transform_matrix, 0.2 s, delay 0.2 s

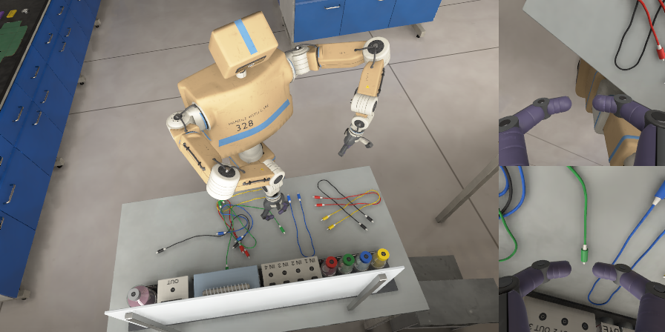R 366 -121 87, 13 -2 -99, 13 99 0, 22, tips 0 -19 130, 0 19 131. L 337 294 171, -13 -3 -99, 24 -97 0, 21, tips 0 19 130, 0 -19 131. Base. Camera 818 -451 1312, -50 26 -83, 58 81 -9
right matrix: -0.982 0.134 0.131 0.366 0.133 0.991 -0.021 -0.121 -0.133 -0.003 -0.991 0.087; gripper: 0.022; thumb: 0.000 -0.019 0.130; index: 0.000 0.019 0.131
left matrix: 0.962 0.239 -0.131 0.337 0.236 -0.971 -0.034 0.294 -0.135 0.001 -0.991 0.171; gripper: 0.021; thumb: 0.000 0.019 0.130; index: 0.000 -0.019 0.131
base: 0.000 0.000 0.000

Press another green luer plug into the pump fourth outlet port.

right matrix: -0.990 0.038 0.138 0.409 0.037 0.999 -0.009 -0.128 -0.138 -0.004 -0.990 0.052; thumb: 0.000 -0.020 0.130
left matrix: 0.962 0.239 -0.130 0.337 0.237 -0.971 -0.033 0.295 -0.134 0.001 -0.991 0.171; gripper: 0.022; thumb: 0.000 0.020 0.130
